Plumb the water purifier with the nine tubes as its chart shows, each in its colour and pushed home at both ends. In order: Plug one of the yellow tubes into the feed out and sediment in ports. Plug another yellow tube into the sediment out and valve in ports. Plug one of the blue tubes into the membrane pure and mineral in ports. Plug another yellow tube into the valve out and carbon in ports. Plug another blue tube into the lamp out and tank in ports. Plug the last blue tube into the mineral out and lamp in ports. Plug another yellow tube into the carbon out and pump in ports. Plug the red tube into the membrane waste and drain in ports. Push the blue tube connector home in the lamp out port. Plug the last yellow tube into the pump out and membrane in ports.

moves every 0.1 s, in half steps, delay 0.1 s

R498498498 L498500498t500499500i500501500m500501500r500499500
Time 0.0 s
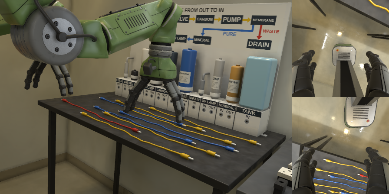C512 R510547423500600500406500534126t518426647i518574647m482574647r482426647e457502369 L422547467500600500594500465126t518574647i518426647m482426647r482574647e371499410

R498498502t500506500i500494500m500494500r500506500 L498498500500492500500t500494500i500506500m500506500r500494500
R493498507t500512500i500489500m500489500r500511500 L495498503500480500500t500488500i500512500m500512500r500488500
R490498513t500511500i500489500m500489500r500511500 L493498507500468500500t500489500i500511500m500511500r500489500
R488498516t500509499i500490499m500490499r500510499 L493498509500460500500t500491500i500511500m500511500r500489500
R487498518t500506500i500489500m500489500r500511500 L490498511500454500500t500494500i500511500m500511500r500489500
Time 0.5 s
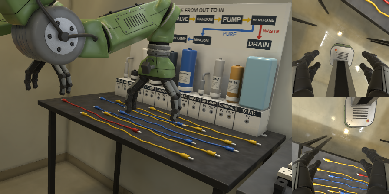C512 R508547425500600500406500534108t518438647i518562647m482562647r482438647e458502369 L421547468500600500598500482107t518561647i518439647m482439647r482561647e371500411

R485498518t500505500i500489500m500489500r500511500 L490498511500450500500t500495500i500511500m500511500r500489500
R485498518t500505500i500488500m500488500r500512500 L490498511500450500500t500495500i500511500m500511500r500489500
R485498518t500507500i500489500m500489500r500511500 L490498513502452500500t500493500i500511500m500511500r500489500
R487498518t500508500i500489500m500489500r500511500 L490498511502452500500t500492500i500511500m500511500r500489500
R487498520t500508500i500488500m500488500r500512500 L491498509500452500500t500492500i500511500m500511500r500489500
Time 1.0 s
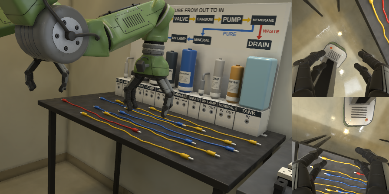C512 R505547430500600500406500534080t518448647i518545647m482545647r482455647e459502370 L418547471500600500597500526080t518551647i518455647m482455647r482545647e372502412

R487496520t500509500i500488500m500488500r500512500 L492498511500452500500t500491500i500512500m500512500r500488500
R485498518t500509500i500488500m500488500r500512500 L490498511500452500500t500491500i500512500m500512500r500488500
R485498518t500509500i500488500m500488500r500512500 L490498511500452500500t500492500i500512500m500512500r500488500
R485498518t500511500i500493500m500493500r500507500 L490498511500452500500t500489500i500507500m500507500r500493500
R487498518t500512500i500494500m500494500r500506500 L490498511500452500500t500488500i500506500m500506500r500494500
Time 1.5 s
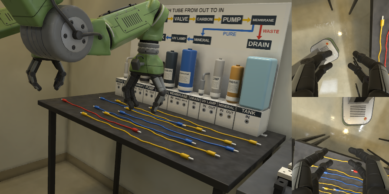C512 R502546436500600500406500534048t518463647i518527647m482527647r482473647e461501372 L416546474500600500576500565049t518538647i518473647m482473647r482527647e373503414

R487498518t500512500i500496500m500496500r500504500 L490496511500452500500t500487500i500504500m500504500r500496500
R487496518t500506498i500490497m500490497r500510497 L490498511500452500500t500494498i500510497m500510497r500490497
R485496518t500520492i500469486m500469486r500531486 L492498511502452500500t500480492i500531486m500531486r500469486
R485498518t500502500i500499500m500499500r500501500 L490498511502452500500t500497499i500504499m500504499r500496499
R485498518t500511497i500489496m500489496r500511496 L491498509500452500500t500488497i500511496m500511496r500489496
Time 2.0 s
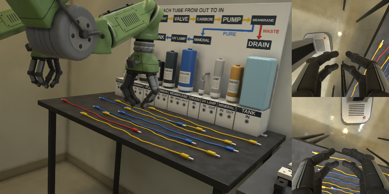C512 R498546441500600500406500534006t518484642i518506640m482506641r482494641e462500375 L414546478500600500540500592005t518515643i518494640m482494641r482507641e374505416

R487498518t500493504i500517506m500515505r500485505 L490498511500452500500t500507504i500483507m500485506r500515506
R487498518m500512504r500488504 L490498511500452500500
R487498518t500493503i500513504 L492498511500452500500i500487504m500487504r500513504
R485496518 L492498511500452500500e503496506
R485496518 L490498511500452500500
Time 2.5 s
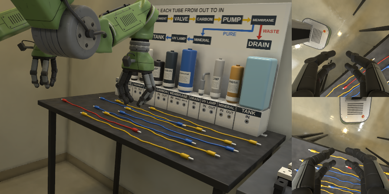C512 R495546447500600500406500534027t518478647i518521646m482521647r482479647e463500378 L412546481500600500496500600026t518521646i518479647m482479646r482521646e375507418

R487498518 L491498509500452500500
R487498518 L491498509500452500500e501496506
R485498518 L490498511500452500500
R485498518 L490496511500452500500
R487498518 L492496511500452500500
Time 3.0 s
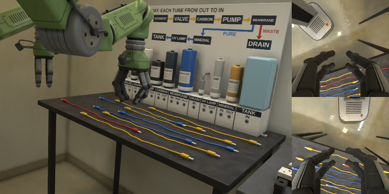C512 R492545452500600500406500534028t518478647i518522646m482522647r482478647e464499381 L410546484500600500453500588027t518522647i518479647m482478647r482522647e375506419

R487498518 L490498511500452500500e501496506
R485498518 L490500511500452500500
R485496518 L490498511502452500500
R487498518 L492496511502452500500
R490496517502502500500 L493496509500456500500e501494508
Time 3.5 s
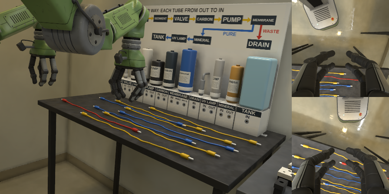C512 R488545457500600500406500534028t518478647i518522646m482522647r482478647e465498385 L408545488500600500420500560027t518522647i518479647m482478647r482522647e375506421

R490498513 L493498507500464500500
R493498509 L493500505500472500500
R493498507 L495498503500480500500
L498498500500488500500
hold
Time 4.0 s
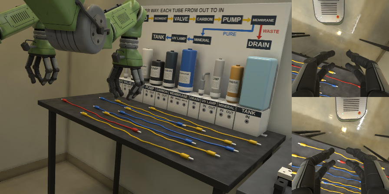C512 R486545461500600500406500535028t518478647i518522646m482522647r482478647e465498388 L407545490500600500407500536027t518522647i518479647m482478647r482522647e376506423

hold
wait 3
R499498496 L498498498
hold
hold
hold
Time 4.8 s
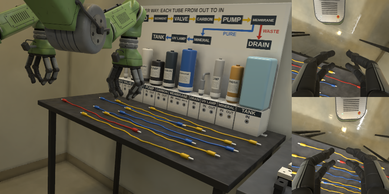C512 R486545460500600500406500535028t518478647i518522646m482522647r482478647e465498387 L407545490500600500406500535027t518522647i518479647m482478647r482522647e376506423

B502501499
B507502498
B514504496
B521506495
B528508493
B535509491
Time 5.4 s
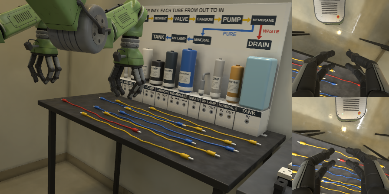C512 R487544464500600501407500536028t518478647i518522646m482522647r482478647e466498392 L408544494500600500407500536027t518522647i518479647m482478647r482522647e376506429

B541511489
B545512487
L500500500 B549513486
B553514486
B556515485
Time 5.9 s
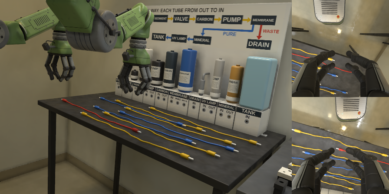C512 R493545484500600500408500540028t518478647i518522646m482522647r482478647e469498412 L416545517500600500408500540027t518522647i518479647m482478647r482522647e381506452

B558516484
B559516484
B559516484
B558515484
B556515485
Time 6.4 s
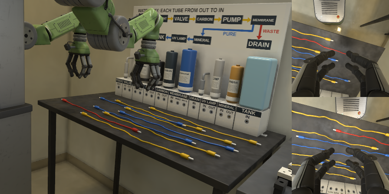C512 R503545511500600500411500545028t518478647i518522646m482522647r482478647e474498440 L427545548500600500411500545027t518522647i518479647m482478647r482522647e389506485

B553515486
B550514487
B546512487
B541511489
B535510490
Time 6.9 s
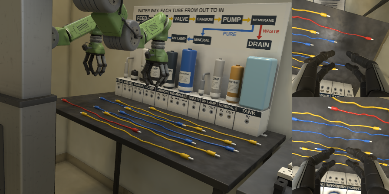C512 R513545534500600500413500550028t518478647i518522646m482522647r482478647e481498465 L439545576500600500413500549027t518522647i518479647m482478647r482522647e398506514

B529508492
B522506494
B515504496
B508502498
hold
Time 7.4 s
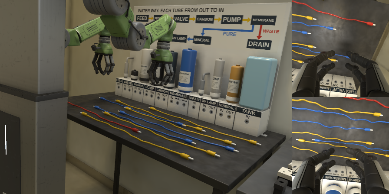C512 R519545546500600500415500552028t518478647i518522646m482522647r482478647e484498477 L446545590500600500414500552027t518522647i518479647m482478647r482522647e403506529

hold
hold
R500500500
hold
hold
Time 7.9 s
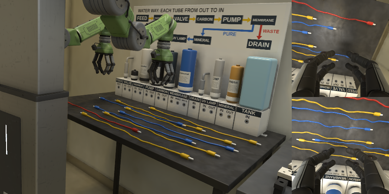C512 R519544546500600501415500552028t518478647i518522646m482522647r482478647e485498478 L446545589500600500414500552027t518522647i518479647m482478647r482522647e403506530

hold
hold
hold
R510502489500514500500 L506502501500490500500
R523510481500530500500 L514510504500478500500
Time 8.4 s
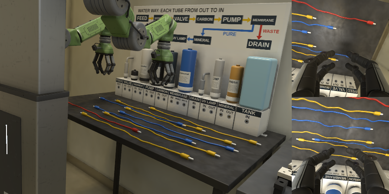C512 R519545546500600500415500552028t518478647i518522646m482522647r482478647e485498478 L447545590500600500414500552027t518522647i518479647m482478647r482522647e403506530

R534518474500542500500 L521518509500470500500
R541524469500550502500 L525522509500464500500
R545524468500556502500 L527522510500460500500
R545522466500558500500 L527522510500458498500
R543520466500556500500 L527520510500460498500
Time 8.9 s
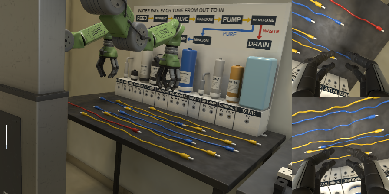C512 R528550540499600500441499581028t518478647i518522646m482522647r482478647e486498476 L452550592500600499403500526027t518522647i518479647m482478647r482522647e407508534

R541520465500556500500 L527520510498460498500
R543518466500556500500 L527520510498458500500
R543520466500556500500 L525520511500458500500
R543520468500556500500 L527520512500460498500
R543522468500556500500 L527520510500460498500
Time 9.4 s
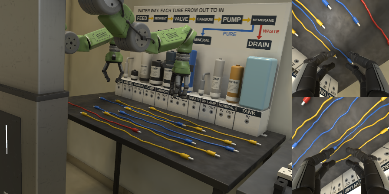C512 R540555531498600501489499599028t518478647i518522646m482522647r482478647e488498475 L460555595500600498401500488027t518522647i518479647m482478647r482522647e412510538

R543522466500556500500 L525522509500460500500
R543526466500556500500 L525524509500458500500
R543528466500556500500 L527528510500458498500
R541532467500554500500 L525532509500460498500
R536538471498548500500 L523538509500466498500
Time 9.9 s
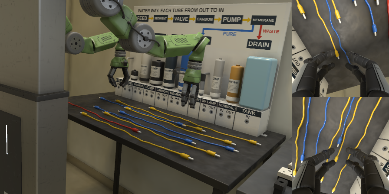C512 R552562523497600502540499592028t518478647i518522646m482522647r482478647e492499475 L467562598501600498412500453027t518522647i518478647m482478647r482522647e416510542

R530540476498538500500 L517540506500472498500
R521532483500528498500 L512532504500478498500
R512522487500520498500 L508522503500486498500
R503510492 L502510500
L498502500500498500500
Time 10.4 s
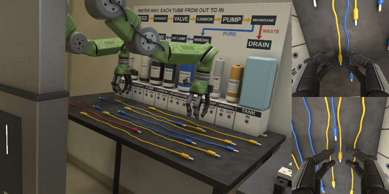C512 R560571517498600502567500574028t518478647i518522646m482522647r482478647e495501475 L472571600502600498425500433027t518522647i518478647m482478647r482522647e419510544

R498498500
hold
hold
hold
L498502500
R498502502 L496504499
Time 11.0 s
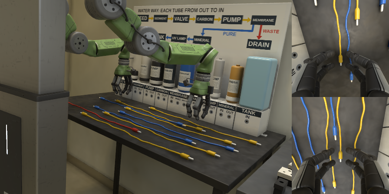C512 R560572517498600502568500573028t518478647i518522646m482522647r482478647e495501475 L472572600502600498426500433027t518522647i518478647m482478647r482522647e419509544

hold
hold
hold
R498514498500502500500 L498516500502496500500
R498530498 L498532502502494500500
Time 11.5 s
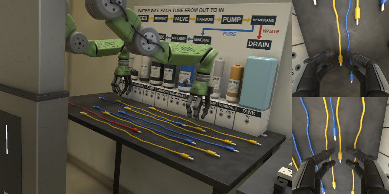C512 R560573517498600502568500573028t518478647i518522646m482522647r482478647e496501475 L472573600502600498426500433027t518522647i518478647m482478647r482522647e419510544

R498540498500502500500 L496540501500492500500
R498540500 L496540501500492498500
R498532500 L496532501
R498522500500502498500 L496522499502496498500
R498510500 L496510497
